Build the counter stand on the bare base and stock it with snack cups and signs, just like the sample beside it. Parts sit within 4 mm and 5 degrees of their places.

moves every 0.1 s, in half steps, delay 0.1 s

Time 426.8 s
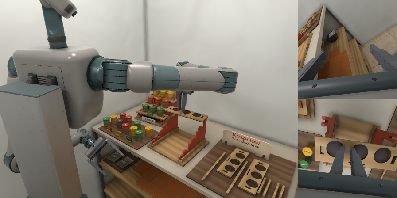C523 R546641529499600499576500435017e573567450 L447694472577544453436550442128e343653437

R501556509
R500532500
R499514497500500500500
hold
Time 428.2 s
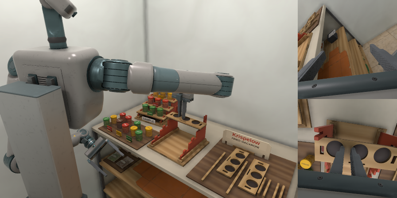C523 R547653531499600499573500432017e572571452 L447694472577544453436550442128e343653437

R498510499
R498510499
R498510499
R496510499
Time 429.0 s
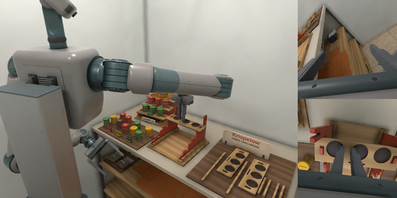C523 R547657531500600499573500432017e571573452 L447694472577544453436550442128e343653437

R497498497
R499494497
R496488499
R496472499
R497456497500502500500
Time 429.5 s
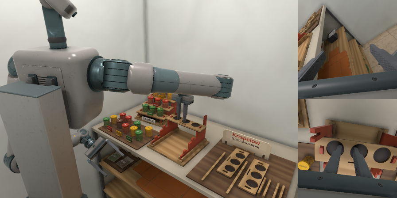C523 R547655531499600499573500432033e572573452 L447694472577544453436550442128e343653437

R504436487500506500500
R515428473500514500500
R532438445500530500500
R548460419500546500500
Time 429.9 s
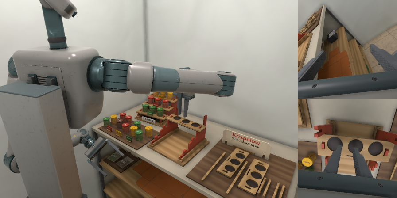C523 R549645527499600500568500427033e574568446 L447694472577544453436550442128e343653437

R566490395500558500500e517474390
R577514386500566500500e513474385
R587528387498570499500e506480385
R592536392498572499500
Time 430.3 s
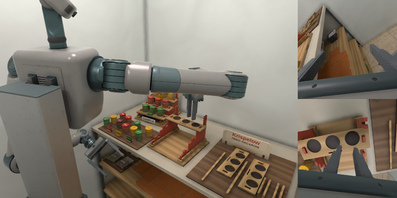C523 R562646509499600500536500407033e576564426 L447694472577544453436550442128e343653437

R599536397499572497500
R603538402501570498500
R609536406501570498500
R613538411500570500500
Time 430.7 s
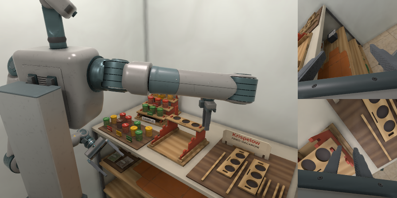C523 R580653492500600500494500400033e575561410 L447694472577544453436550442128e343653437

R618538417500572500500
R622538425501570498500
R619544434499566497500
R612548442499560497500
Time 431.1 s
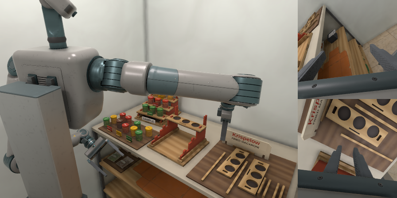C523 R601660478499600500453500412033e574560404 L447694472577544453436550442128e343653437

R591556457501550498500
R571562467501538498500
R543558482501524498500
R522546490
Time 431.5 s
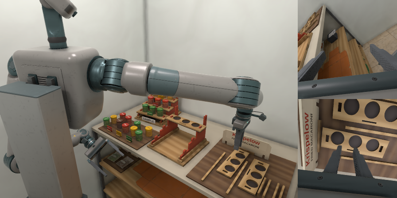C523 R615671472499600500432500427033e574564408 L447694472577544453436550442128e343653437

R506526495
hold
R498500499
hold
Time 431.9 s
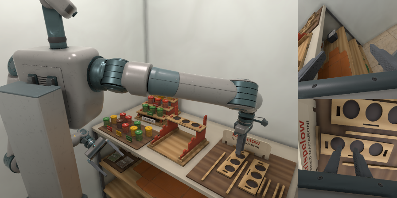C523 R616674471500600500431500428033e574566409 L447694472577544453436550442128e343653437

hold
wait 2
R496510499e501502509
R496526499e501506517
R496544499
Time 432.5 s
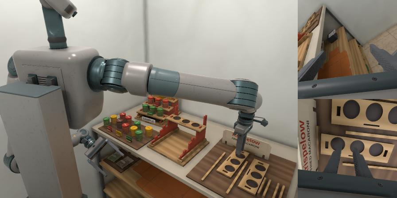C523 R616675471500600500431500427033e574566410 L447694472577544453436550442128e343653437

R496554499
R496552499
R498538499501502498500
R498520499
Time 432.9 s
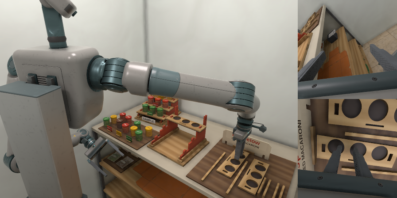C523 R616684471500600500431500428033e574570414 L447694472577544453436550442128e343653437

R496508499
hold
hold
hold
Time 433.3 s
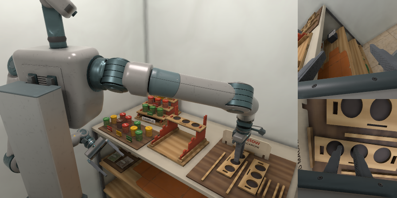C523 R616687471500600500431501428033e574571414 L447694472577544453436550442128e343653437

hold
R498496499
R497496501
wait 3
R498496499500500500475
hold
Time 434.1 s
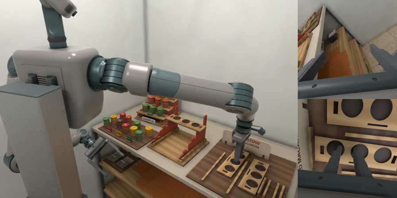C523 R616687472500600500431500428031e574571414 L447694472577544453436550442128e343653437

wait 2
R498494499
R498480499
R496460499
R494424498500498500500
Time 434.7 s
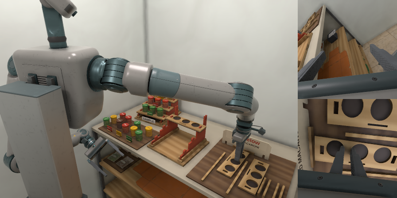C523 R616685472500600500431501428017e574570413 L447694472577544453436550442128e343653437

R490392499500496500500
R479366502499492502500
R463356503499486502500
R441362509499474502500
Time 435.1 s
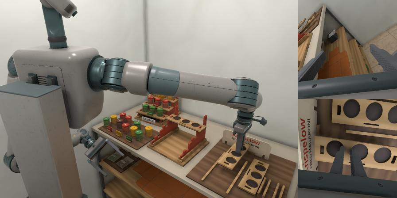C523 R614667472500600500433501426017e574561405 L447694472577544453436550442128e343653437

R418380514500462500500
R390414525500448500500
R369446533499438502500
R357474544499430502500
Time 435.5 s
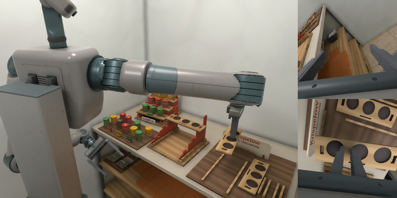C523 R600648475501600500452501412017e573555398 L447694472577544453436550442128e343653437

R352490551499428502500
R354498560499426502500
R356498566499426502500
R360498574499426502500e514530578
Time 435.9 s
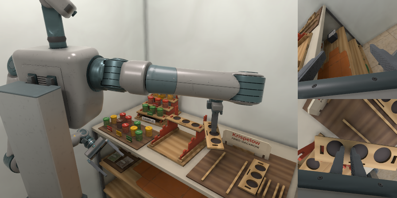C523 R576646484501600500494500400017e574558403 L447694472577544453436550442128e344653437

R364498580500426500500e512530596
R371498586500426500500e510530610
R376500591500428500500
R385510594499430502500
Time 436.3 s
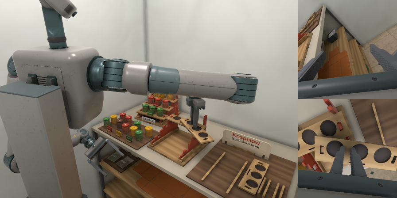C523 R553647499501600500538500407017e576564422 L447694472577544453436550442128e343653437

R396522592500436500500
R418544577500448500500
R439560556500462500500
R465560531
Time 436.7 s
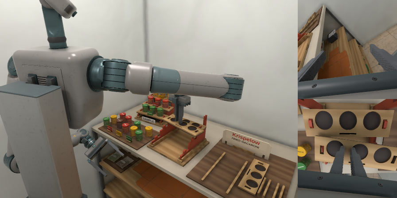C523 R536652514501600500569499427017e574572441 L447694472577544453436550442128e343653437

R483550514502490501500
R493530502
hold
hold
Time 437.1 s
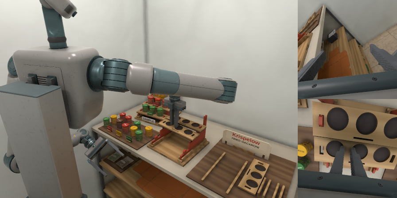C523 R533660517500600500573500432017e573575444 L447694472577544453436550442128e343653437

hold
R498498499
R498500499496500499500
R498502499494500498500
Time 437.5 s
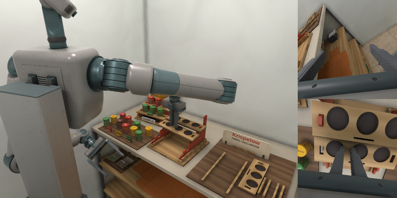C523 R533661517500600500573500432017e573575444 L447694472577544453436550442128e343653437

R496502499492500498500
R498502499
R499506497497500497500e498496514
R499508497e500496508
